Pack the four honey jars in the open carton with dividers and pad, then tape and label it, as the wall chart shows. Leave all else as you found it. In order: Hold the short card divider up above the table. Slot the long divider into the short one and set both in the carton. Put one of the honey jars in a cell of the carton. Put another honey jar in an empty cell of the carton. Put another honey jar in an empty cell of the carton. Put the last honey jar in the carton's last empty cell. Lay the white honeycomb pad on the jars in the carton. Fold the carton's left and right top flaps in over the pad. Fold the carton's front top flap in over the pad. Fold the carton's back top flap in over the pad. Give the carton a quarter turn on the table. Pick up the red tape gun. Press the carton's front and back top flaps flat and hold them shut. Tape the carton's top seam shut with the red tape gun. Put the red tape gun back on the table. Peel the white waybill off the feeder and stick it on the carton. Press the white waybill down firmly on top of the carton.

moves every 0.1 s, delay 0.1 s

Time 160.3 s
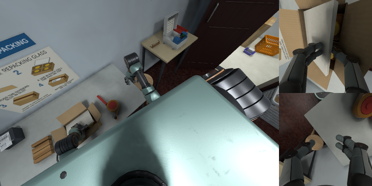C565 R491661347498600502403499477055t500463646i512535646m488535646e533627283 L400680258469588534561547436019t500521648i512485646m488485646e458624169

L501499499493500494500t500501498i500498499m500498499
L502499498493500494500t500506498i500490500m500490500
L502499498493500494500t500501497i500494500m500494500
L502498498494500494500t500505497i500489500m500490500
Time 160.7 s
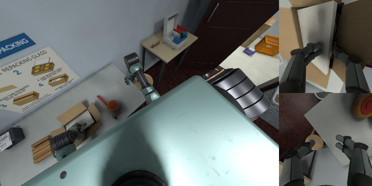C565 R491661347498600502403499477055t500463646i512535646m488535646e533627282 L400680258476594525564535432028t500525647i512480646m488480646e454626173

L502497498494500495500t500502499i500495500m500496500
L502497497496500496500
L502498498498500497500i500500501
hold
